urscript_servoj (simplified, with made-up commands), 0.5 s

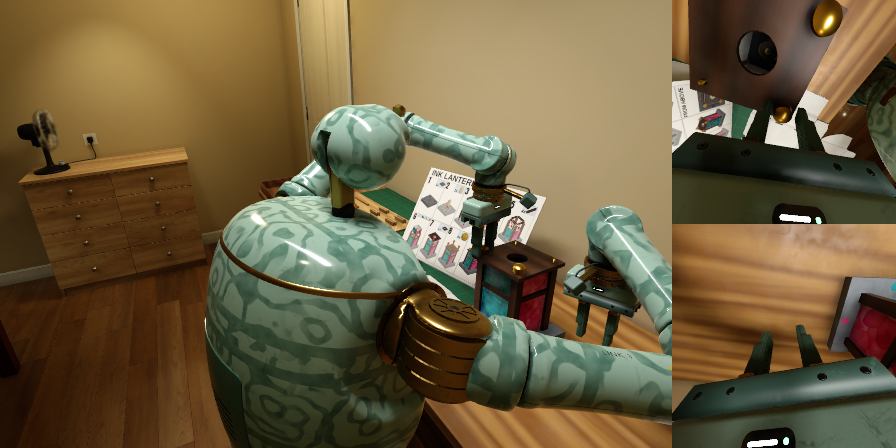R joints 87 44 -64 106 136 -139 -77, 496 -221 142, 0 -2 -100, -16 99 -2, 33. L joints 137 13 -115 91 153 -92 7, 483 37 223, -2 1 -100, -100 -6 2, 34. Torso joints 257. Base. Camera -220 -542 660, 45 80 -39, 86 -51 -6
right: servoj([1.5119, 0.7645, -1.1231, 1.8547, 2.3788, -2.4246, -1.3508])
right: rq_move(177)
left: servoj([2.3826, 0.2236, -2.0096, 1.5898, 2.6749, -1.6012, 0.1177])
left: rq_move(177)
set_torso([0.257])
set_base([0.000, 0.000, 0.0000])

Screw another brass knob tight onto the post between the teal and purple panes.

right: servoj([1.5097, 0.7643, -1.1220, 1.8541, 2.3768, -2.4240, -1.3523])
left: servoj([2.3962, 0.2214, -2.0324, 1.5890, 2.6797, -1.5755, 1.2887])
set_base([0.000, 0.000, 0.0001])
